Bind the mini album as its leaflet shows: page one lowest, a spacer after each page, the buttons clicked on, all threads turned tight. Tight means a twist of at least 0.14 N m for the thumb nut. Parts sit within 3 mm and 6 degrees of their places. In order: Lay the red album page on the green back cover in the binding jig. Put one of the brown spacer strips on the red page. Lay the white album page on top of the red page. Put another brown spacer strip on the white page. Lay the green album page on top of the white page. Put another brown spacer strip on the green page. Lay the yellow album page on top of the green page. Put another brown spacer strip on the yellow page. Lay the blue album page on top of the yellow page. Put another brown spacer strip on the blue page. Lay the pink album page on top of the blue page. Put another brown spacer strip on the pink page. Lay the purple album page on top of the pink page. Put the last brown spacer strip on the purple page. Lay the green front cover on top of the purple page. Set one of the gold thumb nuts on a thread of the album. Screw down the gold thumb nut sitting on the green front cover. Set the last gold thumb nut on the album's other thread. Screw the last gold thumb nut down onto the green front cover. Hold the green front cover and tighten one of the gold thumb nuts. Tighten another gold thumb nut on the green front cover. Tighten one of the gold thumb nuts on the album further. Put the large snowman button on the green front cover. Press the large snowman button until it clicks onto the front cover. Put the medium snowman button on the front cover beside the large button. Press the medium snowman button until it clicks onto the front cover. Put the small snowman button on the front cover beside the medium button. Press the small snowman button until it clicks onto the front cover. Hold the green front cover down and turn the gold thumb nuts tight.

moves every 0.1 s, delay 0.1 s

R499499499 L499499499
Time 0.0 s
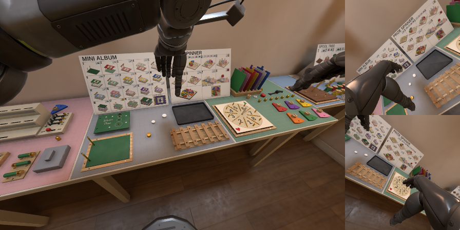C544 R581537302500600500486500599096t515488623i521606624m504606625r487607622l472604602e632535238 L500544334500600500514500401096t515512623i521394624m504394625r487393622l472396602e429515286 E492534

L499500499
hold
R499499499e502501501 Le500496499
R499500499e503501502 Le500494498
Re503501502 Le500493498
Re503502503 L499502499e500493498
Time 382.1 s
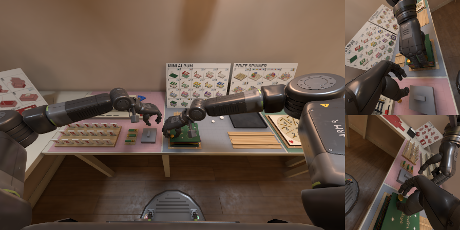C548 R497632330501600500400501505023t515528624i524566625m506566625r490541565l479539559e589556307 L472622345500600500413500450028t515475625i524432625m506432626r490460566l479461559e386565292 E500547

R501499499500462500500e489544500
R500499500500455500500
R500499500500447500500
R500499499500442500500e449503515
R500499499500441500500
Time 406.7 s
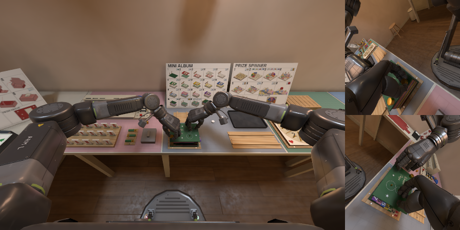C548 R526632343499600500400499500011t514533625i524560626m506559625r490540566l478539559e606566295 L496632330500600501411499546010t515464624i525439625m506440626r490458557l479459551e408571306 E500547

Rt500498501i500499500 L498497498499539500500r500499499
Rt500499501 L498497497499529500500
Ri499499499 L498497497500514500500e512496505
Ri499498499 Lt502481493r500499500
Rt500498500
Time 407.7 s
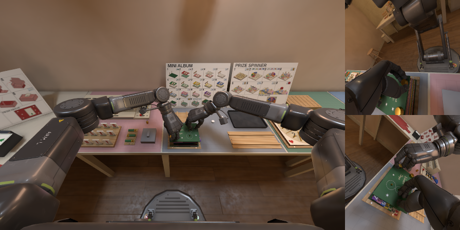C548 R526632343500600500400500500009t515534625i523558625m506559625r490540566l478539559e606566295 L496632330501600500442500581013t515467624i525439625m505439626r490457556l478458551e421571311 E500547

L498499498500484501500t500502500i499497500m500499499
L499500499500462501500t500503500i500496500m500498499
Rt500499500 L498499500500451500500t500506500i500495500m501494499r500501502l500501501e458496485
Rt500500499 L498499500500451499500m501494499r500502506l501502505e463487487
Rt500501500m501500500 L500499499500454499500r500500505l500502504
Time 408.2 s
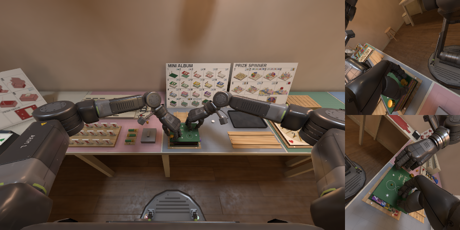C548 R527632343500600500400500500010t515534625i523558625m506559625r490540566l478539559e606566295 L496631330499600500408499539023t515472624i524434625m505434625r490458557l478459551e410570308 E500547

L500499499500459500500m501499500r500501503l501502506
L500499498500463500500m500501501r500500502l500501504e486491494
L500499498500465500500r500500502l500500504e488510491
Rt500501500 L501499498500463500500r500500502l500500502e492535487
Rt501501500 L501499499501459500500r500500502e500552484
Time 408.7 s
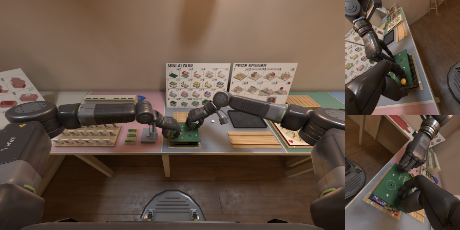C548 R527632343500600500400500500009t515534625i523558625m507559625r490540566l478539559e606566295 L496631330499600499408499461027t514474624i524433625m506432626r490459563l478461559e399571302 E500547

L500499500501460500500r500500502e507555483
L499499501501475499500r500500502
Rt501502499
hold
L500500499500500501500
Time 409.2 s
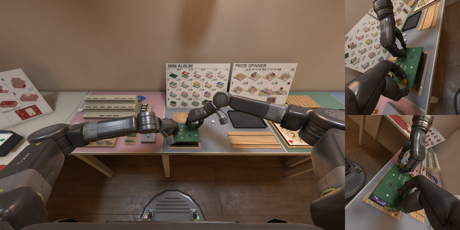C548 R527632343500600500400500500009t515535624i523558625m507559625r490540566l478539559e606566295 L496631330501600500429501429027t514474624i524433625m506432626r490459566l478461559e401586297 E500547

hold
Rt501503500
Rm499500500 L499499500
Ri501501500 Lt501499500m500501500
Lt501495500i500505500m500506500
Rt501503500 Li500509500
Lt500495500i500504500m500506500
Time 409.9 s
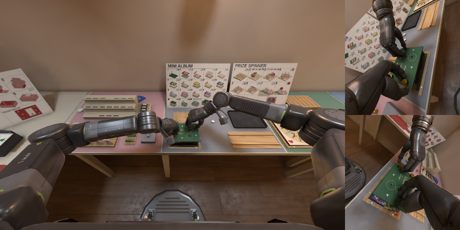C548 R527632343500600500400500500009t515535625i524559625m506559625r490540566l478539559e606566295 L496632330500600500429500429019t515471624i524437625m506437626r490459566l478461559e401586297 E500547

Rm501500500 Lt500496500i500502500m500505500
Lt500496500i499499500
Lt500496500m500501500
Lt500492497i499506498m500505497
Rt501503499 Lt502478492i498513496m500512494r500500497l501499498
Lt504469485i497518493m499517491
Lt504471486l501500497
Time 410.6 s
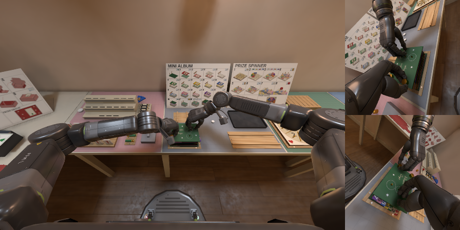C548 R527632343500600500400500500009t515535625i524559625m507559625r490540566l478539559e606566295 L496632330500600500429500429010t515465624i524439625m506441625r490459564l479461558e401586297 E500547

L500499498500510500500t504471487r500500497l500500498
L499499498500526500500t504472488m500514493l500500498
L499499498499536500500t504473488i498516494r500500497l500500498
L499499498499538500500t503475489m500513494r500500497l500499498
L499499497500539499500t501477490i498516494m500512494l500499498
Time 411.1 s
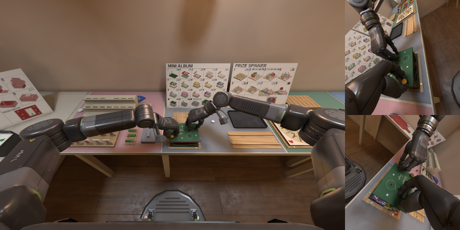C548 R527632343500600500400500500008t516535625i524559625m507559625r490540566l478539559e606566295 L496632330499600500405499468009t517464624i524438625m505442625r490460560l479460554e399579299 E500547

L499499496500540499500t500479491i498515495m500511495r500499497l500499498
L499498497499540500500t499480492m501510495l500499498
Rt500502499 L498499496499539500500t499481492i497514495l500499498
L498499496499540500500t498482493m501510495r499499499
Rt499502499 L497499496499540500500t498483494i497513496m500509496
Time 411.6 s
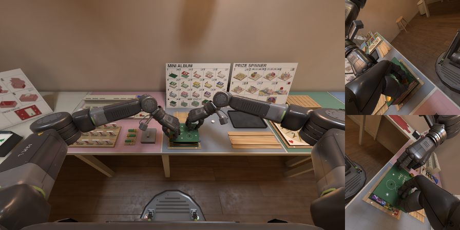C548 R527632343500600500400500500008t516536624i524559625m507558625r490540566l478539559e605566294 L496632330500600501408500539009t517464623i524438625m505442625r490458557l478458551e408579304 E500547

Ri499500500 L496498496499539500500r499499499
L496498497499540501500m500509496r500499499
L496499497500530501500t498484494i498512496
Rt499502500i500499501 L495499497500514501500t498485494i498511496m501508496
Rm499500501 Lt498485494i498510496
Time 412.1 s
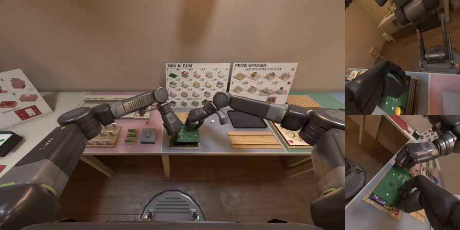C548 R526632343499600500400499500008t516536624i523559625m507558625r490540566l478539559e605566294 L495632330501600501441500581009t516465624i524439626m505442625r490457556l478458551e420578309 E500547

Rt498501500 L495499498499501501500t499486495i498509497
Lt500485495
Ri501502500 Lt501483494i498509497
Rm501501500 Lt500492497i499505498m500505498
Rt499500500 L495499498500500501500t500501500i500501500m499500500
Ri500502500 Li500499500m500499500
Rm500501500 Lt500502500i500498500m500498500
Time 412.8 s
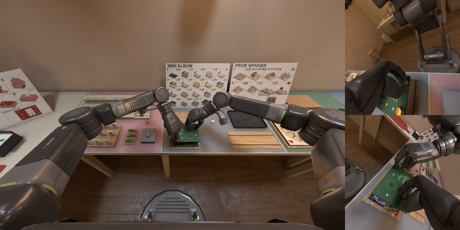C548 R526632343499600500400499500006t515537624i524557625m506558625r490540566l478539559e605566295 L496632330501600500442500582011t514466624i524439625m505441626r490457556l478458551e421578309 E500547

Ri500502501 Lt500502500i500498500m501498500
Rt499499501 Lt500503500i500496500m500498499
Rt500499501 Lt501505500i500495500m501495499r500502503l500500502
R499499500500500500500 L500499500500500500500t501505500m501495498r500502506l500501503
Lm502496499r500501505
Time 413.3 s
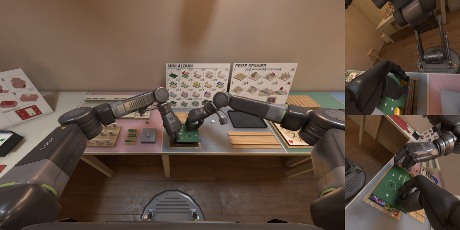C548 R527632343500600500400500500007t514536625i524558626m506559625r490540566l478539559e606566295 L495632330500600500442500582022t514471624i524434625m505434626r490459557l478458552e421578309 E500547

Rt500498500 L500499499m501499500r500500503l501502505
R500500498 Lm500501500r500500502l500501503
Ri500500499 Lr500500502l500500503
R500501498 Lm500501500r500500502l500500502
R500503498i500499499 L498499499500499500500r500500502
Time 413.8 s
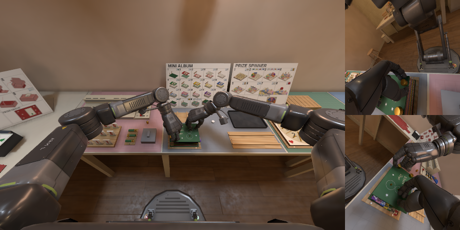C548 R527632343499600500400499500009t515535624i524559626m506559625r490540566l478539559e606566295 L495632330501600500442500582026t515473624i524433625m506432625r490459562l478460557e421578309 E500547

R500504497500500499500 L498500499500489501500r500500502
R500504497 L499500499500471501500r500500502l501500501
R500504498 L500499499500457500500
Rm500499500 L500499499501452500500l501501501e461500484
L500499499501452500500
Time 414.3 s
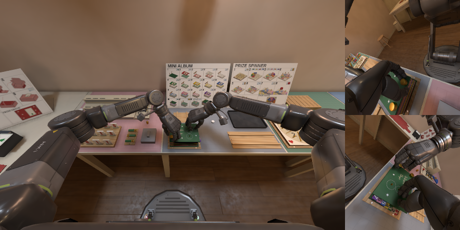C548 R527632343500600500400500500008t514536624i524558625m506559625r490540566l478539559e606566295 L495632330499600500412499547026t515473624i524433625m506432625r490459565l479460559e408580304 E500547

Rt501497500 L501499499500454499500
Rt502497501 L502499499500457499500e481507485
Ri500500501 L502499498500457500500e491528481
L501499499500458500500e500539480
L500499500501472499500
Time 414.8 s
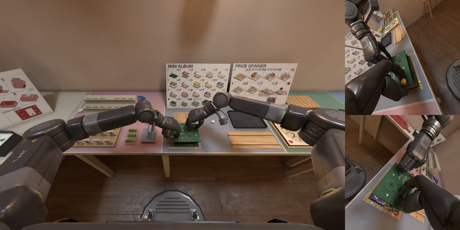C548 R527633343500600500400500500007t514536624i524558625m506558625r490540566l478539559e606566295 L496632330499600500404499473026t515473624i524433625m506432625r490459566l479461560e400584297 E500547

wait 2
Ri500502500
Rt502498501
hold
Lt500496501i500505500m500505500
Rt502497501i501501501 Lt500491501
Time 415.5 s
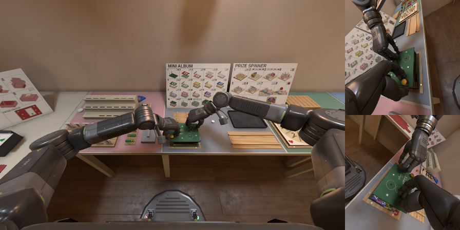C548 R527632343500600500400500500007t515536624i523558625m506558625r490540566l478539559e606566295 L496632330500600501413501450026t515473624i524433625m506432625r490459566l479461560e401591294 E500547

Lt500494500i500506500m500505500
Lt500494500i499506500m500505500
Rt502497501 Lt500499500i499501500m500505500
Lt501488496i499506498m500504498r500500499l500500499
Ri500502500 Lt502478492i498510496m499507496r500500497l500500497
Lt502478491l501500497
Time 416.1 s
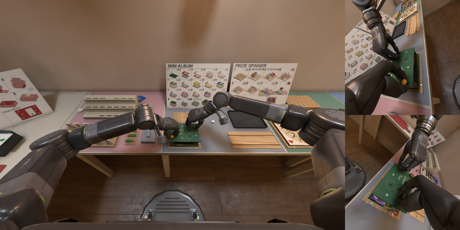C548 R527632343500600500400500501007t515536625i524558626m506558625r490540566l478539559e606566295 L496632330500600501413500450013t515467625i524438626m506440626r490459566l479461560e401591294 E500547

L500499499500506500500t502480493i498510497m499508497r500500497
Rt502496500i500502500 L499499499500518500500r500500497l501499497
L499499498500526500500i498511496
L499499497500528500500i498512496r500500497
Rm500501500 L498499497500529500500t501483494r500500497l500500498
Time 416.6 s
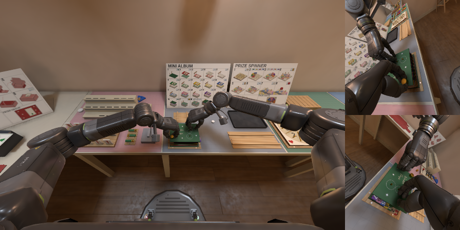C548 R527632343500600500400500500008t515535624i524559625m506558625r490540566l478539559e606566295 L496632330500600501403500476010t516464624i524438626m505440625r490459561l479460555e401587296 E500547

Ri500501501 L498499496499529500500t500482493i498514495m501508496l500500498
L498499496499529500500t499481493i498515495r500499497l500500498
Rt501497502 L497499495500529500500l500499498
L497499494500529501500t498483493
Rt500498501 L496499494499530501500i497514495r499499499
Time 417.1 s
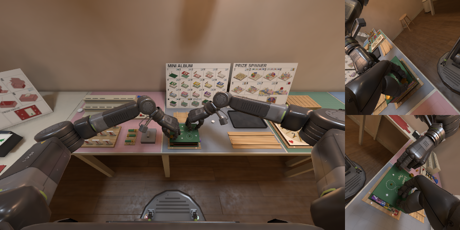C548 R526632343500600500400500500010t516534624i524559625m506559625r490540566l478539559e606566294 L495632330501600501403500524009t516463624i524437626m505439625r491459557l479460552e405586299 E500547

Rt500498501 L496499494499524501500t499485494i497513495m501509496l500499500
Rt499497501 L495499494499512501500t501485494i498512496r499498499
Lt501484494
Ri500499500 L495499495t503482493m500510496
hold
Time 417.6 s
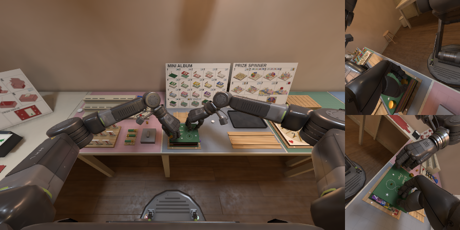C548 R526632342500600500400500501009t516536625i524560626m506559625r490540566l478539559e605566294 L495632329501600501415500553010t513464624i524440625m506438625r490457556l478459551e411585302 E500547

Rt499497500 Lt502491497i499504499m500506498
Rt499497500 L496499496499499501500t501500500i500498500m500501499
Lt500501500i500497500m501500499
Rt498498500 L497500497500499501500t500502500i500497500m501500499
L498501499500488501500t500503500i500496500m500500499
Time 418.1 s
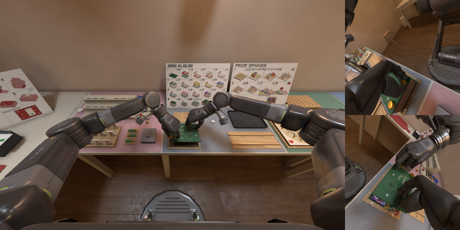C548 R527632343500600500400500501009t516534624i523558625m506559625r490540566l478539559e606566295 L495631329501600500415501552013t512465624i524440625m505434626r490457556l478458551e411585303 E500547

L500501500500470501500t500503500i500496500m500500499
Rt499499501 L500500501500457501500t501507500i500495500m500497499r500502503l500501502
Ri501501500 L501500501500452501500t502507500m501497499r500501503l500502505
Rt499500501 L502500501500452500500r500502507l500501504
L503499500500454500500m501500500r500500504
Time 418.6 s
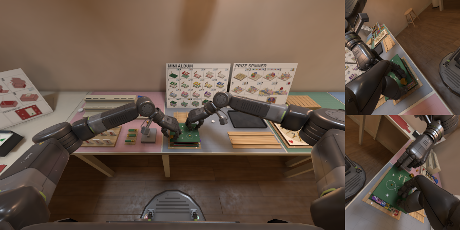C548 R527632343500600500400500501009t515534625i524558625m506559625r490540566l478539559e606566295 L495632330499600500400499499024t513471624i524434625m506431625r490458558l478460553e403586298 E500547

L503498500501464499500m500502500r500500502l501500502
Rt499499500i499500500 L501498501501481499500r500500502
Ll500500502
Li499500500r500500502l500500502
Lr500500502
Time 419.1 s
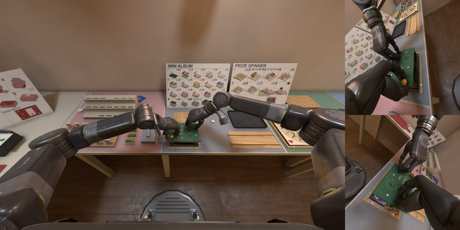C548 R527632343500600500400500501008t515535625i524559625m506559625r490540566l478539559e606566295 L496632330500600500413500450026t514474624i524433625m506432625r490459563l478460557e400590295 E500547

hold
Lt501499500i500501500m500501500r500501502l501501501
Lt501494500i500507500m500507500
Ri501499500 Lt501496500i500503500m500503500
Rt500499500 Lt502485496i499507498m500506498r500500498l500500499
Lt500499500i500499500m500502500r501500500l500500501
Lt499504501m500503501
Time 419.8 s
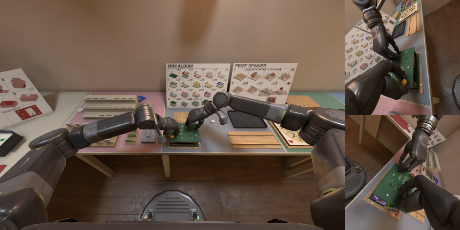C548 R527632343500600500400500501008t515535625i524558625m506559625r490540566l478539559e606566295 L496632330500600500413500450014t516466623i523438625m506438624r490460565l479461559e401590295 E500547

Li500498501r500500501l500500501
Ri500501500 Lm500504501
Lt502483495i499508498m499507497r499500499l500500498
Ri499501500 Lt504467486i498517494m499514492r500500497l501500497
Lt506459478i497521491m499518488
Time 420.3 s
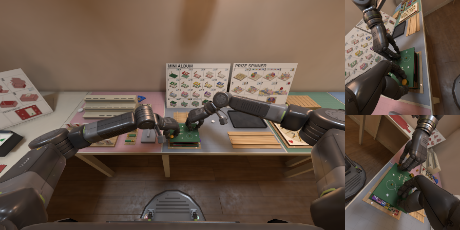C548 R527632343500600500400500501008t515535624i524558625m506559625r490540566l478539559e606566295 L496632330500600500413500450012t515466623i523438625m506441625r490460566l478461559e400590295 E500547

Lt504467484i498517493m499514492r500500497l501499497
L500499499500501500500t503473489i498515495m500512494r500500497
L500499499500511500500r500500497l501500498
L500500498500522500500t504471486i497516494r500500497l500500498
L500500496500528500500t503469485i496520492m499513494r500500497l500500498
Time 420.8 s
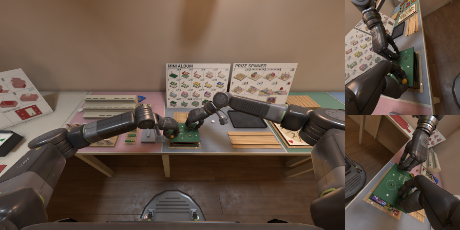C548 R527632343501600500400501501009t515535624i523558625m506559625r490540566l478539559e606566295 L496631330500600501408500460008t516464623i525438625m506444623r490460561l479460555e400588295 E500547

Rt499500500 L500500494499529500500i496521492m499512495l500500498
L499500494499530500500t501472487m500510496r500499498l500499498
Ri501501501 L498500494499530500500t500474488i496521492m501506498r500499498l500499498
Rt499500500 L498500493499530500500t497478491i496518494m501504499
L498501492499531501500t495482492i497517494m500502499r499499499l500499499
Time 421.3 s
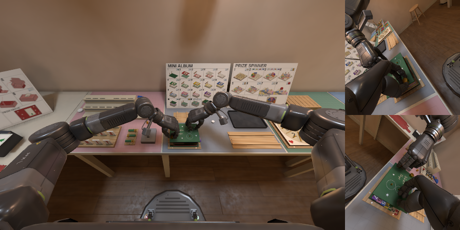C548 R527632342500600500400500500009t516535624i524558625m506559625r490540566l478539559e606566294 L495631330501600501401500511005t519462623i524435626m506448623r491459557l479459552e404585299 E500547

Rt498500500 L497501491499530501500t495486494i499516494m500499500
L496501491499529501500t494489496i499515495m501497501r499499499l500499499
L496500491498520501500t498489496i498514496m501501499r500498499
Lt500488496i497515496m501501499
Rt498500500 Lt501487495
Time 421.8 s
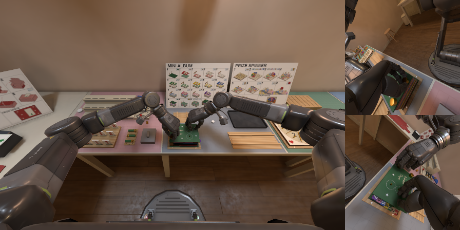C548 R526632342499600500400499500008t516535624i524558626m506559625r490540566l478539559e606566294 L495631330501600502414500551004t516460622i525434626m505449622r490458556l478458551e411584302 E500547

Lt500486495i498516496m501502499
Ri500502500 Lt500489496i498513497m500501499
Lt500496499i499505499m500501500
Rt498500500 L496501490498501501500t500501500i499499500m500499500
Rt498500500 L496501490498500500500t500501500i500499500
L496500491t500502500i500498500m500497500
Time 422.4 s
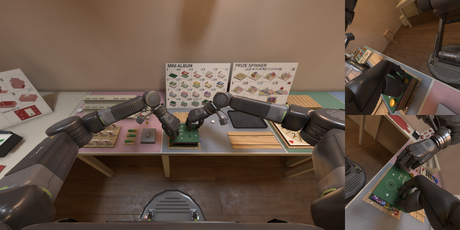C548 R526632342500600500400500501008t515536624i524559625m506559625r490540566l478539559e606566294 L495631330500600502414500551005t517461623i524433627m504449623r490457556l478458551e411584302 E500547

L496497491499500501500t500502500i500498499m500496500
L496493490t500506500i500496499m500491501r500501501l500500501
L497486490t499508501i499497499m501486502r500502504l500502504
L499478492498498500500t499508501i499499499m503484502r500501503l501503504e497489503
Ri500501500 L501482504499479500500i499502499m503487502r500501506l500501504e489490499
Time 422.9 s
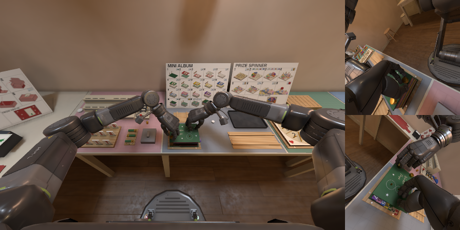C548 R527632342500600500400500501008t515535624i524559625m506559625r490540566l478539559e606566294 L494628328500600501413500550020t516468623i524428626m504438624r490459558l478459553e409582303 E500547

L501494522499456500500t499503501i500504500m502497501l500500502
L502501528499447500500i500505500m500502500r500500502l500500502
Rt501499501 L503500528500447500500t499501500m500503500r500500502e493512491
L504499527501446500500r500500502l501500502e507533488
Ri500500501 L504500527501445500500e517535491
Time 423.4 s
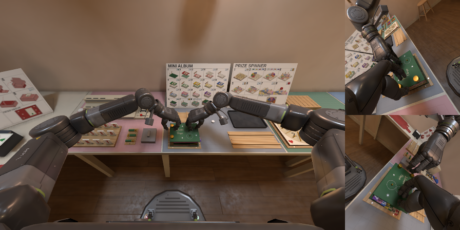C548 R527632343500600500400500501008t514535624i524559625m506559625r490540566l478539559e606566295 L495625340499600500402499480025t515473625i524433625m506433625r490459563l478461556e404582301 E500547

Rt500499500 L502503521501458500500r500500502l500500502e516522496
Ri500499500 L501509510501480500500l500500502e508512497
Rt501499500 L500515502501495500500r500501501
L499516500
L499511499
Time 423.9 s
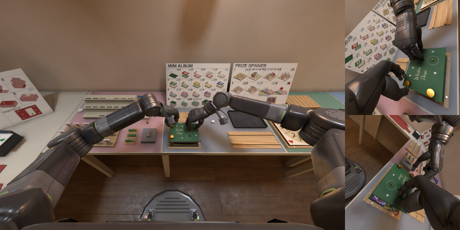C548 R527632343500600500400500500009t514535624i524559625m506559625r490540566l478539559e606566295 L496629348500600500429500429025t515473624i524433625m506433625r490460566l478460559e410594297 E500547

L500505499
Rt501500500i500499500
hold
hold
Lt500496500i500505500m500505500
hold
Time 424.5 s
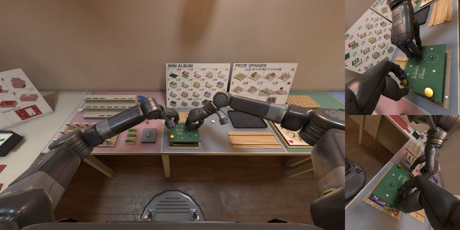C548 R527632343500600500400500500009t515535624i524558625m506559625r490540566l478539559e606566295 L497632348500600500429500429025t515473624i524433625m506433625r490460566l478460559e410595297 E500547

Rt501501500 Lt500496500i500505500m500505500
Lt500497500i500505500m500505500
Lt500501500i500501500m500501500
Rt502501500 Lt501487496i499506497m500505497r500500499l501500499
Lt503474490i498512495m499510494r500500497l501500497
Lt502481494i499509497m499507497
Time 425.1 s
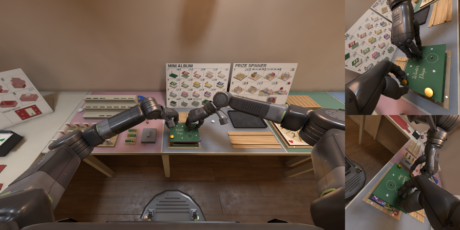C548 R527632343500600500400500501009t515535624i524558626m506559625r490540566l478539559e606566295 L497632348500600500429500429012t515468624i523440625m506441624r490460565l479460559e410595296 E500547

L499498499500510500500t503478492i498511497m499508497r500500497
L499498499500526500500t503474489i497513495m500509496r500500497l500500498
L500499499500536500500t503474488i497515494m500510495l500500498
Rt502502500 L500499499500538499500r500500497l500500498
L500499499500538499500t503472487i498517493m500512494r500500497l500499498
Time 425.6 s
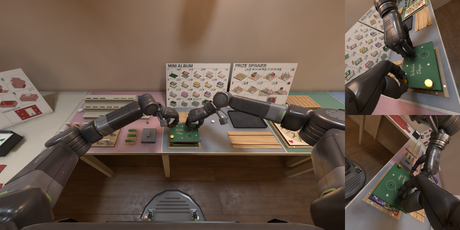C548 R527632343500600500400500500009t515535624i524558626m506559625r490540566l478539559e606566295 L496632348499600500410499456010t515465623i523439625m506442624r490460561l479460555e409592298 E500547

L500498499500539500500t503470485i497518492m500513493l500499498
L499498499500539500500r500499498l500499498
Ri499499499 L499498498500539500500t503472487i496516493l500499498
L499498498500539500500t504473488i496515494m499513494r500499499
L498498498500539500500t504475489m499512494r499499499
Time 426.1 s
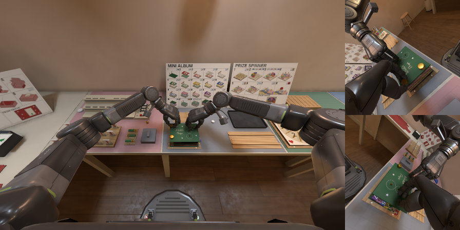C548 R527632343500600500400500500008t515536625i524558625m506559625r490540566l478539559e606566295 L496632348500600500403500526010t514465623i524440625m507441624r490459558l478459552e418587304 E500547

Rt501500500i500501500 L498498499500539500500
Ri501501501 L498498499500538500500t504476489i498515494r500499499
Rt501499500 L497498499501528501500t503480492i498513495m499510495r500499499l500500499
L497498499501513501500t503485494i499510496m499507496
Lt503481493i498511496m499509496r500498499
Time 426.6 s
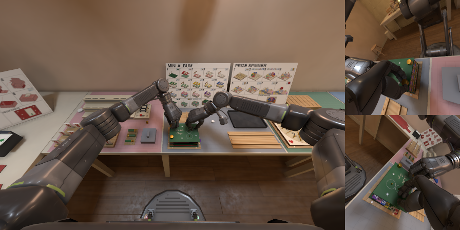C548 R527632343500600500400500501007t516537624i524558625m506559625r490540566l478539559e605566294 L496632348501600500442500582010t515466623i524440625m506441624r490458556l478458551e437581310 E500547

Rt500499500 Lt503478491i498513495m499510495
Lt504473488i497515494m499513494r500499500
Rt500499501i500502501 Lt502487495i498507497m500506497
L498498499500499500500t500501500i500499500m501500500r500501500
Rt500499501i500503501 L498498499500498500500t500502500i500499500m501498500
Lt500502500i500498500m500498500
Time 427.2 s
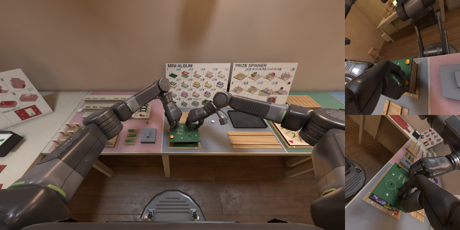C548 R527632343500600500400500501007t515536624i523557625m506559625r490540566l478539559e606566294 L496632348501600500443501582013t514467623i524439625m506440624r490457556l478458551e437581310 E500547

Rt500498500i501503500 L498499499501483501500t501501500i500498500m500498500
L498500500501461501500t501503500i500497500m500497500e458513489
L498500500500447500500t501505500i500496500m500495500r500502503l500500503
Rt500497501 L499500499500443500500t500504501m501495501r500502506l500501503
L500499499500445500500t500503501i500497501r500501505l501502506
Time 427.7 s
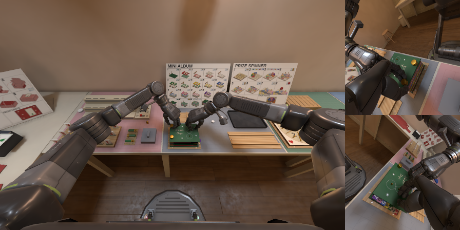C548 R527632343500600500400500501008t515536624i524558625m506559625r490540566l478539559e606566295 L496632348499600500411499546020t515471623i524436625m506435625r490458556l478459551e423586307 E500547

L501499499501448499500r500500503l501501503e470517479
L502499498501450499500i500499500r500500502l501502503e487533474
Ri500501501 L501499499501449499500r500500502l501501503e501539474
L500499500501451499500
Ri500500501 L500498500501470499500r500500502l500500502
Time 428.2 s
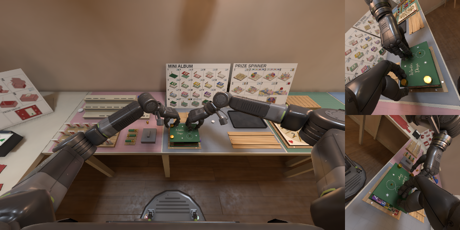C548 R527632343500600500400500501009t515535624i524559625m506559625r490540566l478539559e606566295 L496632348499600499413499451026t515474624i524433625m507432626r490460563l479461557e412599295 E500547

L501498500501489500500r500500502
Ll500500501
Rt501499500 Lr500500502
Ri500501500 Lt500498500i500502500m500503500
Lt500492500i500507500m500506500
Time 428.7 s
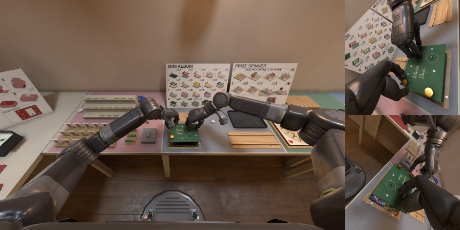C548 R527632343500600500400500500009t515534625i524558626m506559625r490540566l478539559e606567295 L496632348500600500429500429026t515473624i524433625m507433626r490460566l479461559e413602293 E500547

Rt501500500 Lt500496500
Lt500496500m500506500
Lt500501500i499500500m500501500
Lt502485495i499507498m499507497r500500498l500499499
Lt503475490i498512496m499511494r500500497l501500497
Rt501501500
